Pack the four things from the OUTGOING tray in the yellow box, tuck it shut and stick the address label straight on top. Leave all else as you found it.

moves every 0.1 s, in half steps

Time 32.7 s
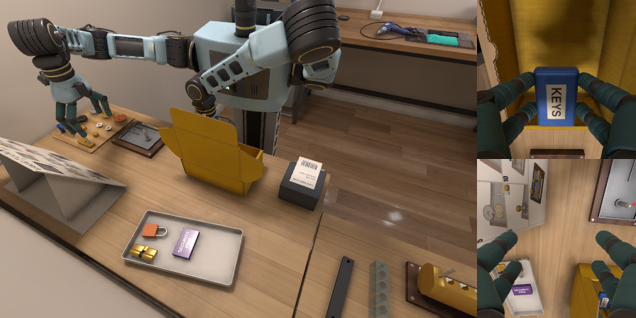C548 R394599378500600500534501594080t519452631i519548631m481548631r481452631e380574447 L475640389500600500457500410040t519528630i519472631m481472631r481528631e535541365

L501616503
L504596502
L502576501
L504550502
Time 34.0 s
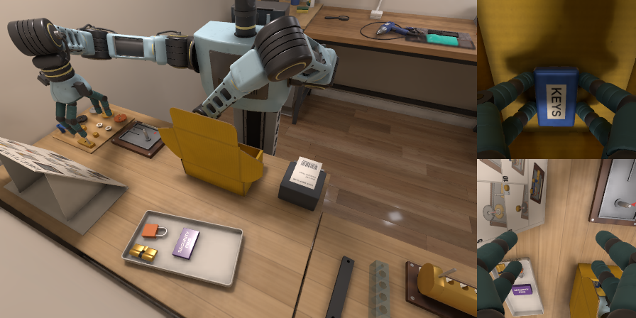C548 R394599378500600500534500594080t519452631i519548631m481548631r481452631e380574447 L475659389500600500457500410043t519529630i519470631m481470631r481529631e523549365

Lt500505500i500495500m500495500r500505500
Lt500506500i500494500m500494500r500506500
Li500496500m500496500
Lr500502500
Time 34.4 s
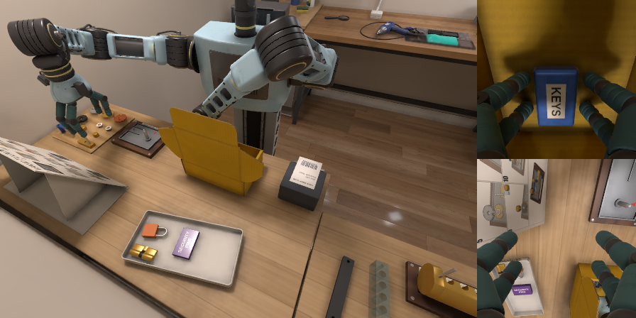C548 R394600378500600500534500594080t519452631i519548631m481548631r481452631e380574447 L475659389500600500457500410054t519535631i519465631m481465631r481535631e523549365

Lr500501500
L504500502
R507498505 L507500505 B502499500
R511498509 L511500509 B505498500
R516500513 L514500513 B508497500
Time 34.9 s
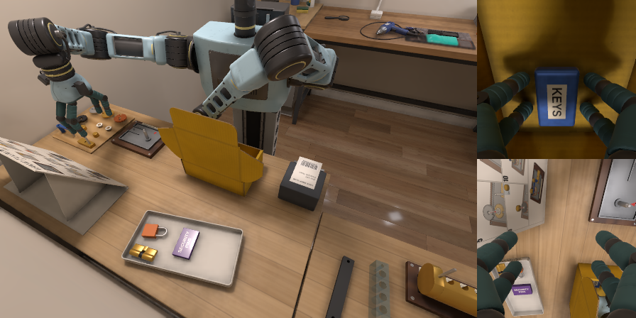C548 R394599378499600499534501594080t519452631i519548631m481548631r481452631e380574447 L475659389500600500457500410054t519535631i519465631m481465631r481535631e522549365

R516500513 L513500514 B508496500
R514500513 L514498513 B507496500
L511498511
hold
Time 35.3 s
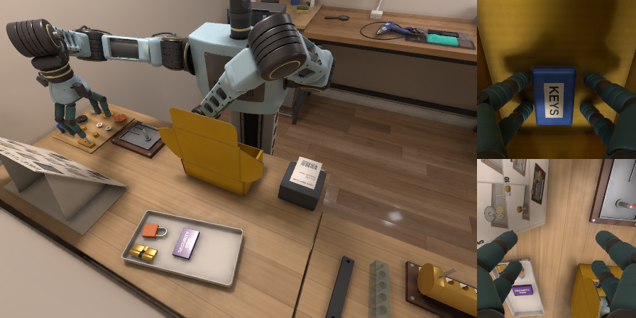C548 R393600377500600500534500594080t519452631i519548631m481548631r481452631e377574446 L474659389500600500457500410054t519535631i519465631m481465631r481535631e520548364

R507496505
hold
hold
hold
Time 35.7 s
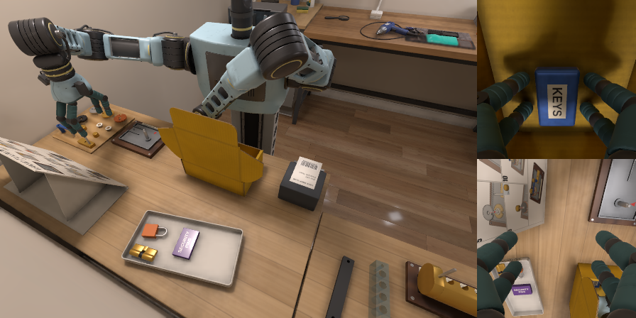C548 R394599378500600500534501594080t519452631i519548631m481548631r481452631e377574446 L475659389500600500457500410054t519535631i519465631m481465631r481535631e520548364

L502482501t500505500i500495500m500495500r500505500
L504460502
L504426502
L504398502
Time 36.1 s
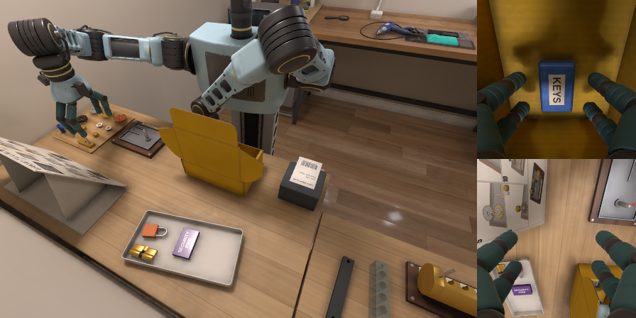C548 R394600378500600500534500594080t519452631i519548631m481548631r481452631e377574446 L475651389499600500457500410063t519540631i519461631m481461631r481539631e524545363

L506380502
L509372504500502500500m500499500
L518370503500506500500
L526370505501512498500
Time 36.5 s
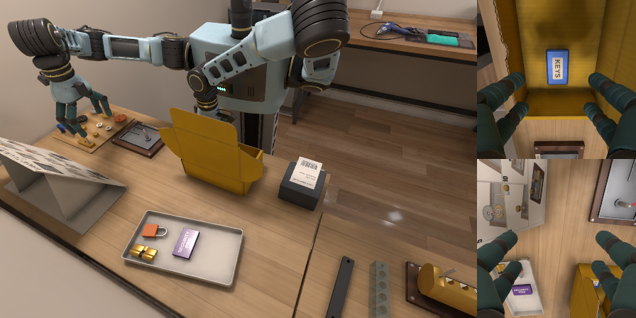C548 R394600378500600500534500594080t519452631i519548631m481548631r481452631e377575446 L476631390499600500456499410064t519540631i519460631m481460631r481540631e537537363

L535372504501520498500
L539372501501528498500
L542374494501534498500
L540374487501536498500
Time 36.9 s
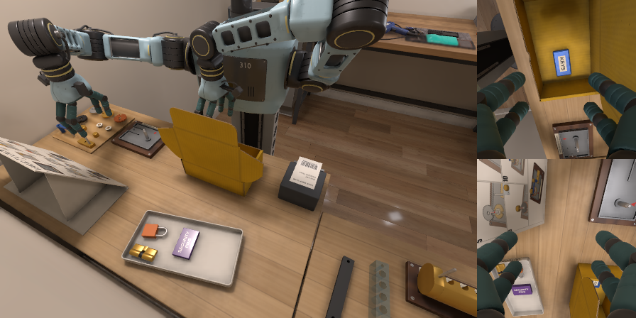C548 R394600378500600500534500594080t519452631i519548631m481548631r481452631e377575446 L483605389499600500440499420064t519540631i519460631m481460631r481540631e552534363

L533378473501538498500
L522382457501538498500
L506394435499538497500
L491408418499538497500e499508491
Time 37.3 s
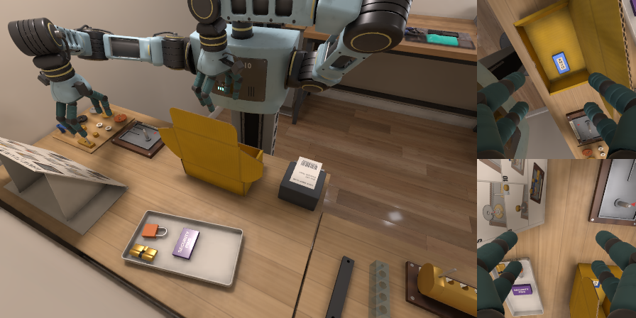C548 R394599378500600500534501594080t519452631i519548631m481548631r481452631e377575446 L486585381499600500423500436064t519540631i519460631m481460631r481540631e560535361

L477432399498538499500e482512486
L471454388500538500500e472520479
L470482381500538500500e466528473
R504498502 L471506377498538499500e464534472
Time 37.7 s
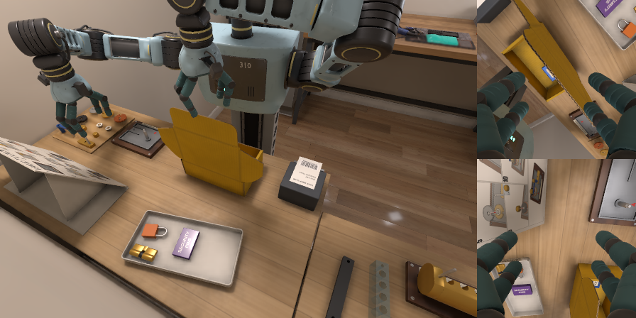C548 R394600378500600500534501594080t519452631i519548631m481548631r481452631e377574446 L480577361500600501411500455064t519540631i519460631m481460631r481540631e556538358

L475532379497536501500
L480552383497536501500
L481568390497536501500
L482580397497538501500
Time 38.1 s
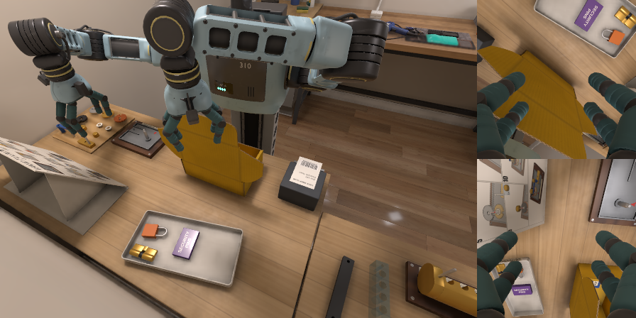C548 R394599378500600500534501594080t519452631i519548631m481548631r481452631e377575446 L476587340500600501403500476064t519540631i519460631m481460631r481540631e551546352

L477590406497538501500
L473596410497538501500
L465600418497538501500
L461600423497538501500
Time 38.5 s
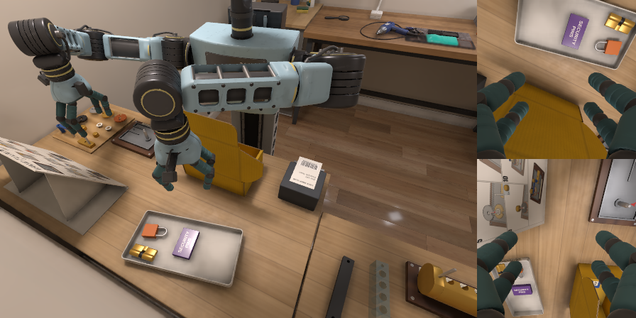C548 R394599378500600500534501594080t519452631i519548631m481548631r481452631e377575446 L472601326500600502400500497064t519540631i519460631m481460631r481540631e544556348

L456604429497538501500
L454606435496536500500
L454608444496530500500
L458604454497522503500
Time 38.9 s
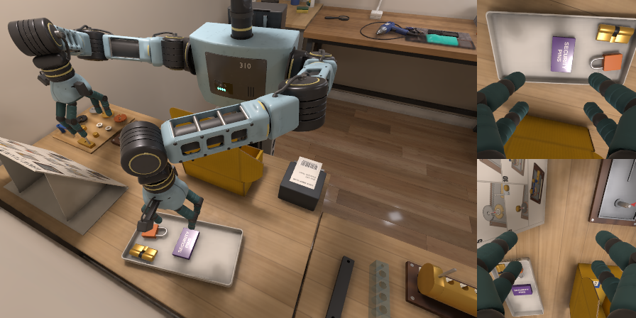C548 R394600378500600500534501594080t519452631i519548631m481548631r481452631e377575446 L462622313501600501402501520064t519540631i519460631m481460631r481540631e532567347

L470588468497514503500
L483566480
L493538491497504501500
hold
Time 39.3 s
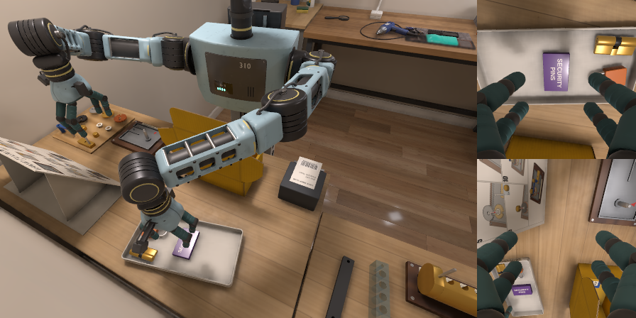C548 R394599378500600500534501594080t519452631i519548631m481548631r481452631e377575446 L459633309500600501403500525064t519540631i519460631m481460631r481540631e525575349

hold
hold
L503516508
L506538516
L510572524
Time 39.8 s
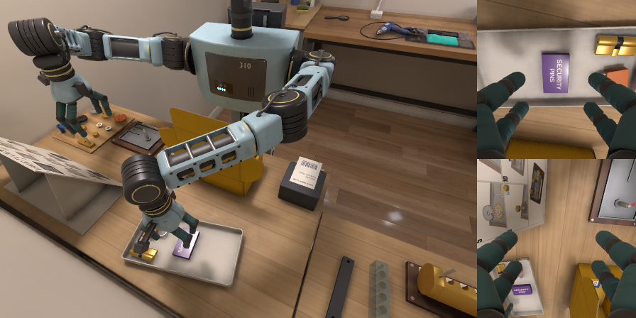C548 R394600378500600500534500594080t519452631i519548631m481548631r481452631e377575446 L459636310500600500403500525064t519540631i519460631m481460631r481540631e525577348

L510598528
L510606524
L506598516499500502500
L505570509
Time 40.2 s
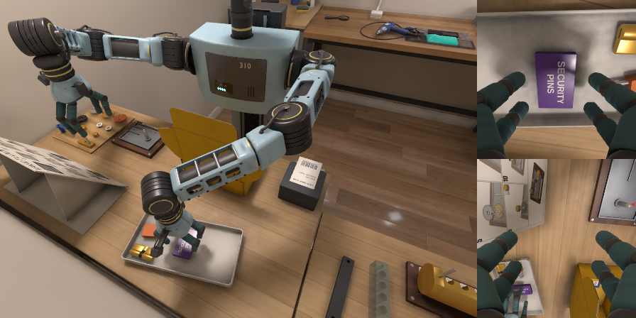C548 R394599378500600500534500594080t519452631i519548631m481548631r481452631e377575446 L460653314500600500403500525064t519540631i519460631m481460631r481540631e528584347

L503544503
hold
L504506502
hold
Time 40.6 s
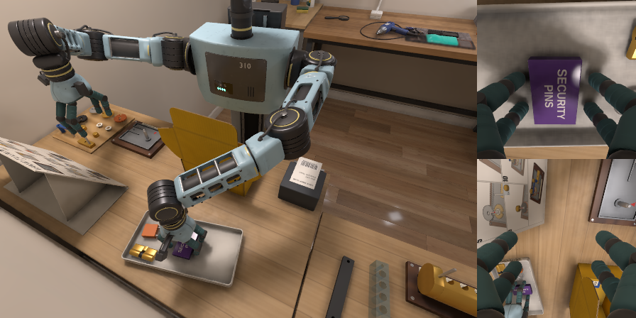C548 R394599378500600500534501594080t519452631i519548631m481548631r481452631e377575446 L460659314500600500403500525064t519540631i519460631m481460631r481540631e528587347

hold
hold
hold
Le495494502
hold
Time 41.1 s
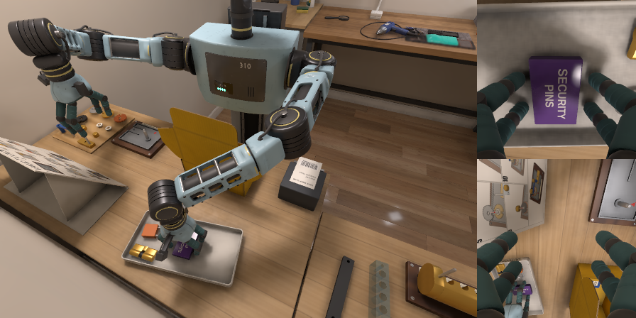C548 R394600378500600500534500594080t519452631i519548631m481548631r481452631e377575446 L460659314500600500403500525064t519540631i519460631m481460631r481540631e528586347

hold
hold
hold
L504498502t500488500i500512500m500512500r500488500
L504498502501500498500
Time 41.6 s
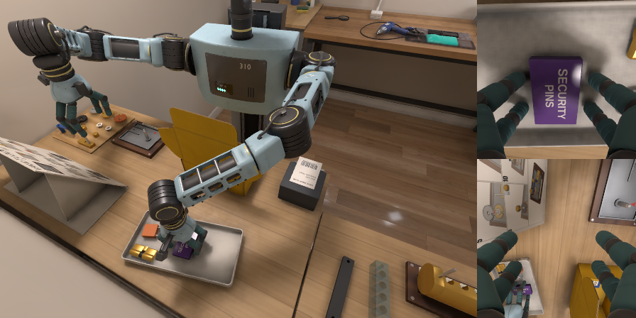C548 R394599378500600500534501594080t519452631i519548631m481548631r481452631e377575446 L460659314500600500403500525063t519540631i519461631m481460631r481539631e528586347

Lt500495500i500504500m500504500r500496500
Lt500497500i500506499m500506499r500494499
Lt500494499i500511498m500510498r500490498
Lt500491498i500514497m500514497r500487497
Lt500492499i500513498m500512498
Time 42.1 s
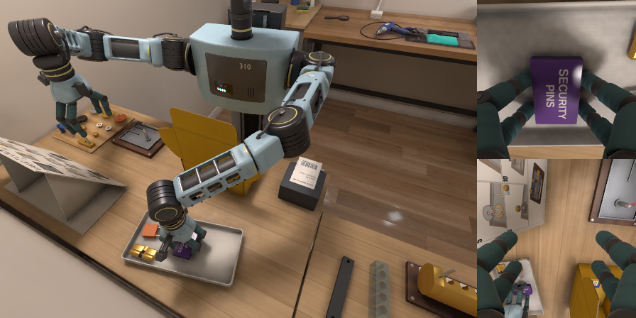C548 R394600378500600500534500594080t519452631i519548631m481548631r481452631e377575446 L460659314500600500403500525045t519530630i519469631m481469631r481530631e527586347

L504496502r500488498
L504488502
L504474502
L506446502499496502500
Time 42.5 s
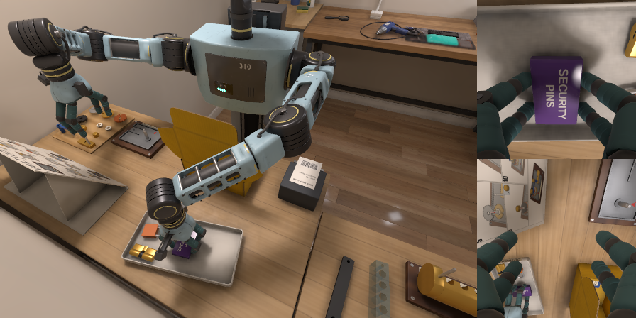C548 R394600378500600500534500594080t519452631i519548631m481548631r481452631e377575446 L460657314501600500403501525045t519530631i519469631m481469631r481530631e527585347

L511418505499492502500
L528398510500484500500
L546392515500478500500
L565396521502472501500
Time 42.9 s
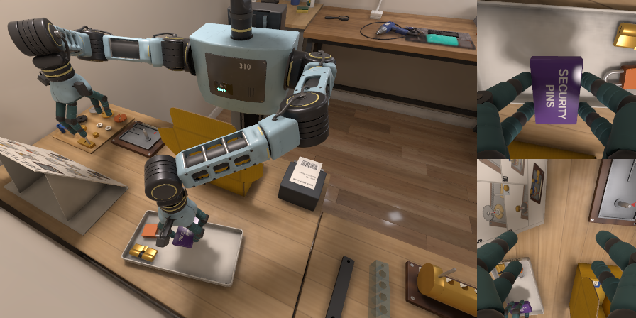C548 R394600378500600500534500594080t519452631i519548631m481548631r481452631e377575446 L465639316500600499401500515045t519530631i519469631m481469631r481530631e534575345

L581402525502468501500
L594412529503466499500
L600418531503466499500
L602422532503466499500
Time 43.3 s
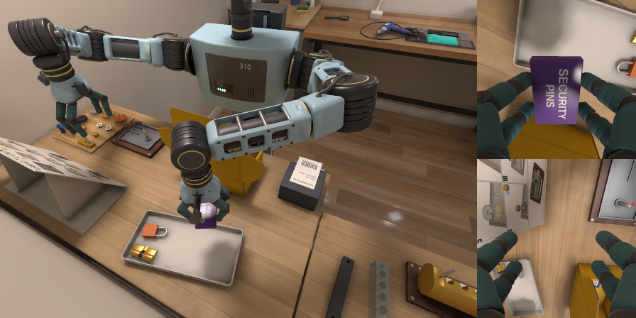C548 R394599378500600500534500594080t519452631i519548631m481548631r481452631e377575446 L481623320499600499400499495045t519530631i519469631m481469631r481530631e552565344

L603424533503466499500
L603426533503466499500
L605426535503466499500
L602426541503466499500e590472534
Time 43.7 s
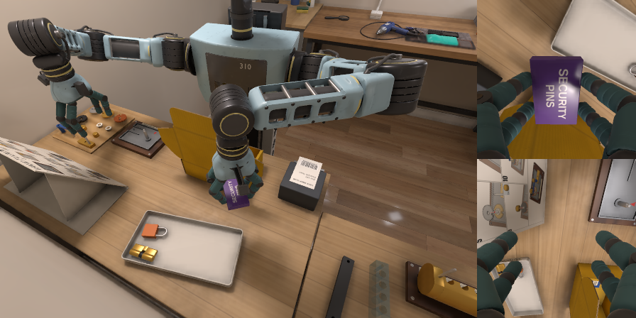C548 R394599378500600500534500594080t519452631i519548631m481548631r481452631e377575446 L499610326498600499403498474045t519530631i519469631m481469631r481530631e571559347

L600428546501466498500
L593436558502464496500
L587444571503464497500
L573460589503466497500
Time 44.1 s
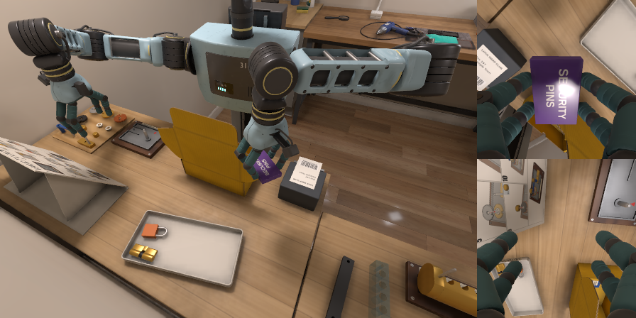C548 R394599378500600500534500594080t519452631i519548631m481548631r481452631e377575446 L515599337499600499411499454045t519530631i519469631m481469631r481530631e587556355

L558478605503466499500
L534500614503466499500e541496530
L513518618503466499500e521490522
L487536614503466499500e495480507
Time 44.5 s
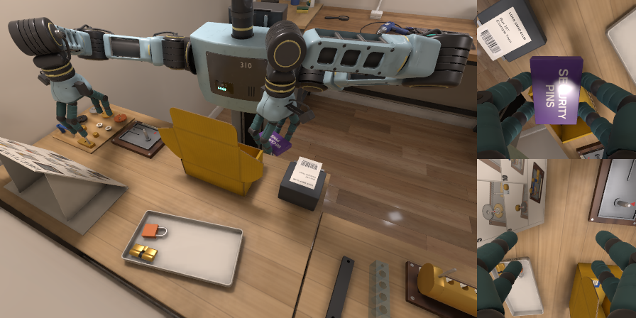C548 R394599378500600500534500594080t519452631i519548631m481548631r481452631e377574446 L520599354499600499421498438045t519530631i519469631m481469631r481530631e596556361

L465552605503466499500e469474491
L445564590504466500500e439466479
L433574576504466500500
L427582560504466502500
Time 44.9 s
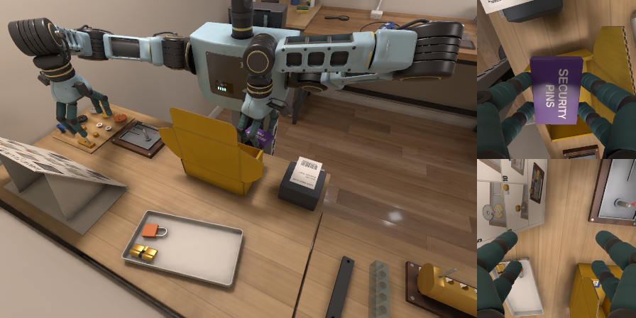C548 R394599378500600500534500594080t519452631i519548631m481548631r481452631e377575446 L510611372500600499438500422045t519530631i519469631m481469631r481530631e587550358

L424590551501466503500
L432598539501468503500
L442606530501474503500
L459616520501482503500
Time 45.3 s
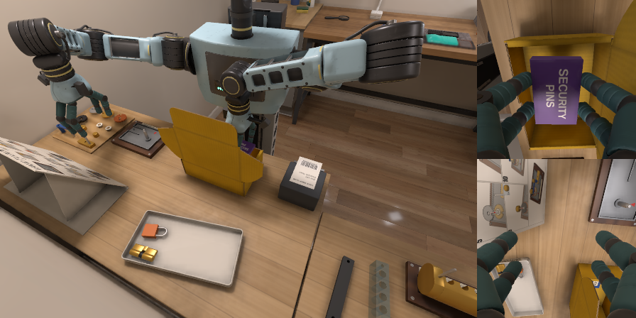C548 R394600378500600500534501594080t519452631i519548631m481548631r481452631e377575446 L498629378501600499453500412045t519530631i519469631m481469631r481530631e567547352

L473622513501488503500e417528476
L489622506e429536477
L497614503e439540481
L501596503
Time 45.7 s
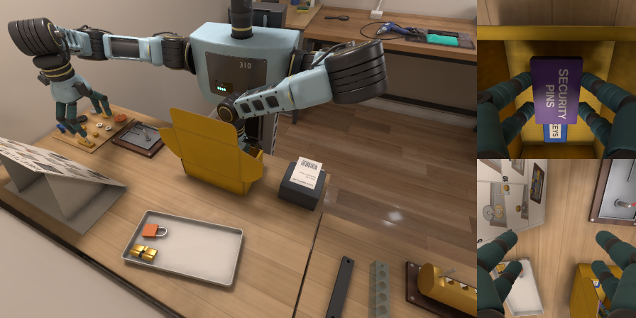C548 R394599378500600500534501594080t519452631i519548631m481548631r481452631e377574446 L496648379500600500457500410045t519530631i519469631m481469631r481530631e553553348

L503578503
L503552503
L501532503
L502514501
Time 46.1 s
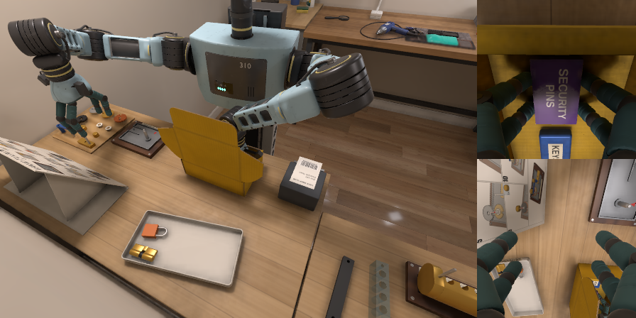C548 R394599378500600500534501594080t519452631i519548631m481548631r481452631e377575446 L495659379500600500456500410045t519530631i519469631m481469631r481530631e548558346

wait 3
Lt500496499i500506499m500506499r500494499
Lt500501500i500501500m500501500r500501500
Lt500502500i500498500m500498500r500502500
L502498501t500504500i500496500m500496500r500504500
L502486501t500506500i500494500m500494500r500505500
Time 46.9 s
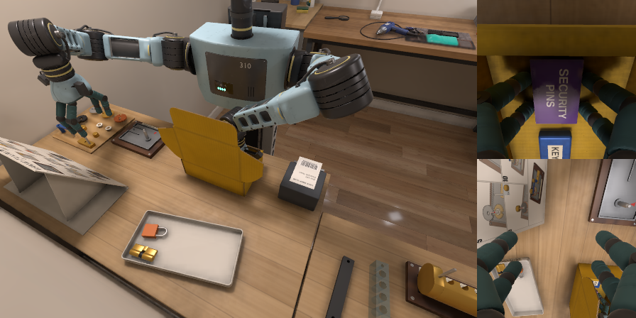C548 R394600378500600500534500594080t519452631i519548631m481548631r481452631e377575446 L495659379500600500456500410050t519533631i519467631m481467631r481533631e547559346

L502474501i500494500m500494500r500505500
L502466501i500497500m500497500
L502466501t500501500
L502476501
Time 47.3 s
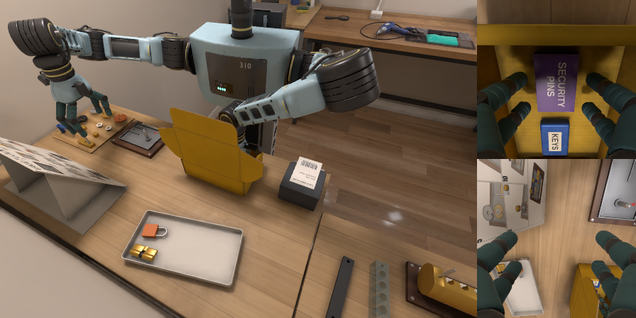C548 R394599378500600500534500594080t519452631i519548631m481548631r481452631e377575446 L495653379499600500456500410059t519538631i519463631m481463631r481537631e550556347

hold
hold
hold
R513504490t500505500i500495500m500495500r500505500 L504484502i500501500m500501500r500499500
R527510477500498500500t500511500i500489500m500489500r500511500 L504464502t500496500i500506500m500506500r500494500
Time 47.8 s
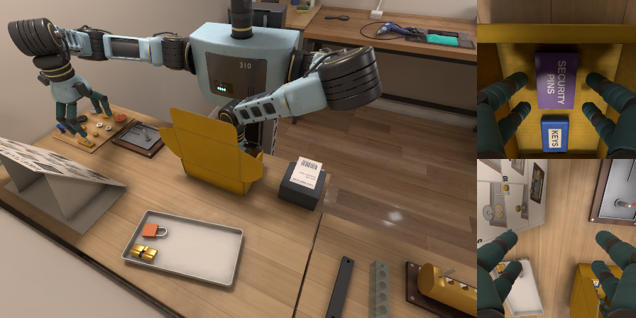C548 R394600377500600500534500594078t519453631i519547631m481547631r481453631e377575446 L495652379500600500456500410059t519538631i519463631m481463631r481538631e551555347

R547522450500494500500t500511500i500489500m500489500r500511500 L504432502i500503500m500503500r500497500
R564530431500492500500t500511500i500489500m500489500r500511500 L504408500t500496500i500505500m500505500r500495500
R572538415500490500500t500503500i500495500m500495500r500505500 L512388498t500499500i500501500m500501500r500499500
R576542408500490500500t500512498i500481497m500481497r500519497 L521382496i500499500m500499500
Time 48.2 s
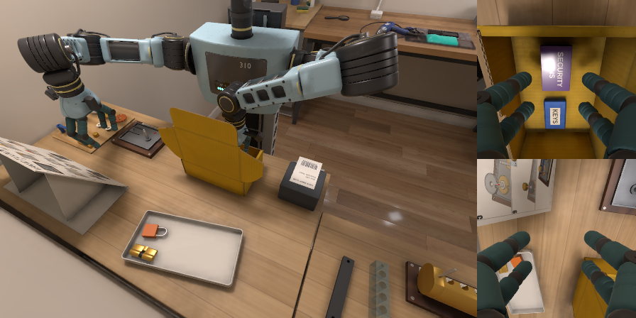C548 R403605366500600500530500595054t519466632i519536631m481536631r481464631e379574434 L496637379499600500457499410050t519534631i519467631m481467631r481533631e559550350

R574546405498490499500t500504499i500495499m500495499r500505499 L535382495i500499500m500499500r500501500e580468531
R573548405497492501500t500513497i500481496m500481496r500519496 L549384492501500498500
R571550404497492501500t500496501i500505501m500505501r500495501 L561390489
R569550403498490499500t500495501 L570396484
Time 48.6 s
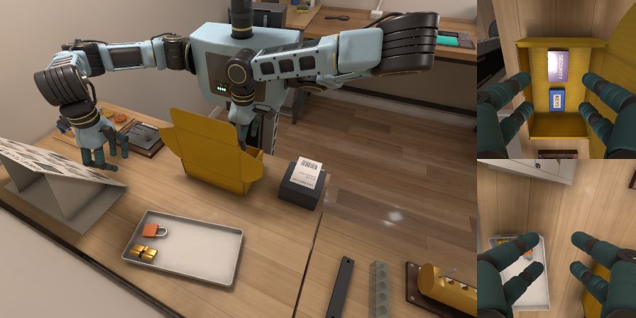C548 R416613349499600501524499597031t519475630i519522629m481522629r481478629e386574417 L503617377499600499457499410051t519534631i519466631m481466631r481534631e575545356

R565552402498490499500 L578406474
R565554402498490499500 L584418466
R558560409496492500500 L588440450
R550564421496492500500 L589464438
